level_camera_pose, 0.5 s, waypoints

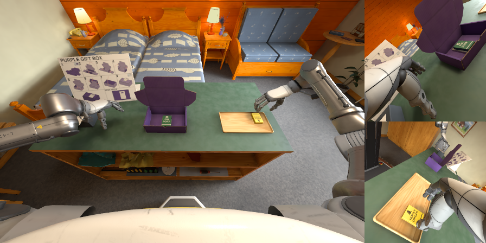R 477 521 472, -1 100 0, -100 -1 -1, 66, tips 12 10 134, 25 92 136, 7 92 136, -11 92 131. L -356 496 389, 2 100 4, -35 5 -93, 104, tips 9 10 133, 25 -113 135, 6 -112 135, -11 -113 131. Base. Head 0 52. Camera 625, 0 80 60, 100 0 0
R619630368499600500400499499066t500500500i500500500m500500500r500500500 L411624347502600504465505407104t500500500i500500500m500500500r500500500 B500500500 E500500

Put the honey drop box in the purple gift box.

R620651368500600500400500500066 Lm500499500
